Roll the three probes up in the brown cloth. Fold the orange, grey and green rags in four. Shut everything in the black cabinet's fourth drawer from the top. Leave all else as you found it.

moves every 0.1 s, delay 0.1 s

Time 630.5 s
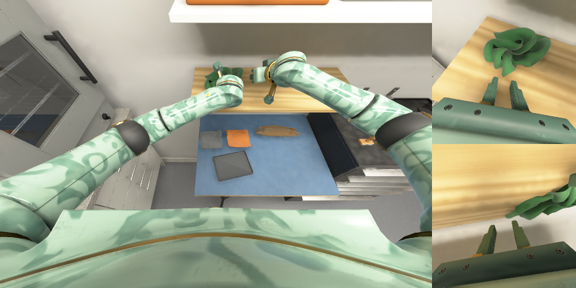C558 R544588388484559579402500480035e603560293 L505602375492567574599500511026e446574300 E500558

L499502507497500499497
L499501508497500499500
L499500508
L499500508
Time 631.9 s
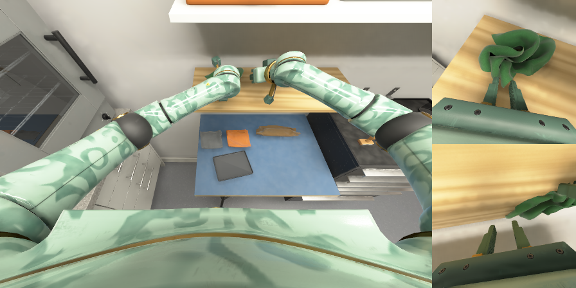C558 R544588388484559579402500480035e603560293 L504603381493570571599500510023e448570302 E500558

L499499501505500501500
L499499501506500500500
L499500502506500500500e495500500
L499500504506500501500
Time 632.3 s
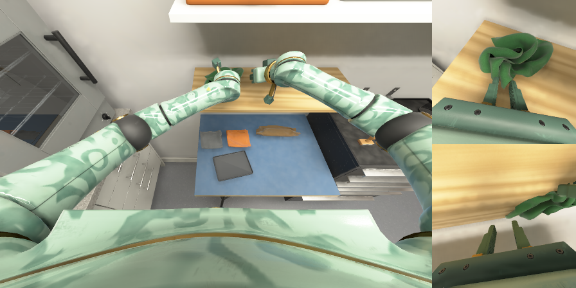C558 R544588388484559579402500480035e603560293 L504602382492565576599500510023e447571302 E500558

L499499505506500501497
L500499504505500500509
L500499503503500500500
L500499501502500500500
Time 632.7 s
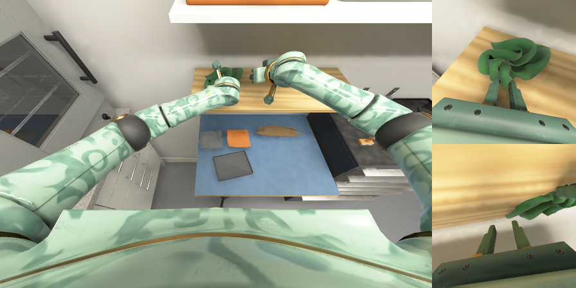C558 R544589388484559579402500480035e603560293 L503603384492559581599500510022e447571302 E500558

L500499500
hold
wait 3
L500499499500500500490
L500500499500500500490
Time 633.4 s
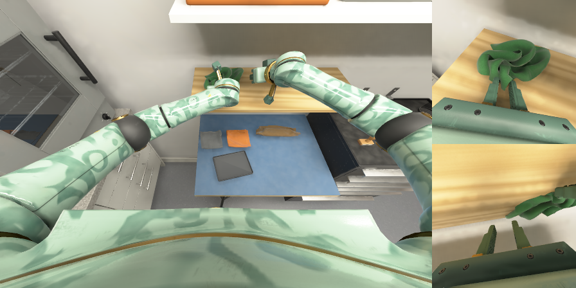C558 R544588388484559579402500480035e603560293 L503602384492557582599500510022e447571302 E500558

hold
hold
L500499500500500500494
L500499500500500500494
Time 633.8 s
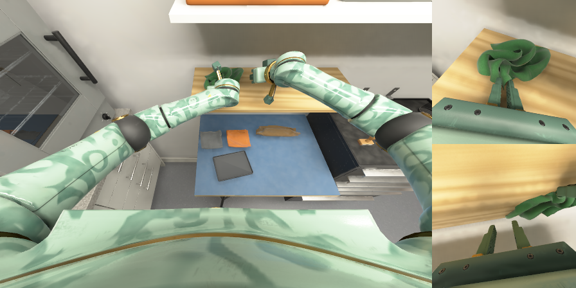C558 R544588388484559579402500480035e603560293 L503603384492557582599500510012e447571302 E500558

L500499499500500500495
hold
hold
hold
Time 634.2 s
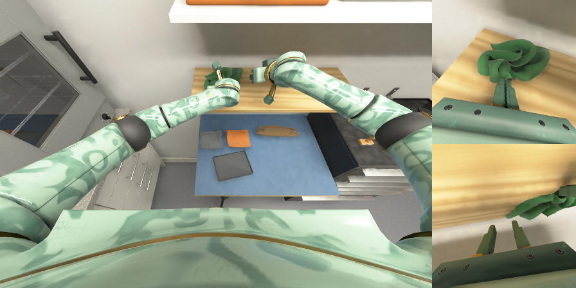C558 R544588388484559579402500480035e603560293 L504602384492557582599500510002e447571302 E500558

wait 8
R501500499 L499497497500502500500
R501500499501501500500 L498494493499503500500
R501499499501502500500 L497493489499504500500
R500499499500502500500 L497492486498506500500
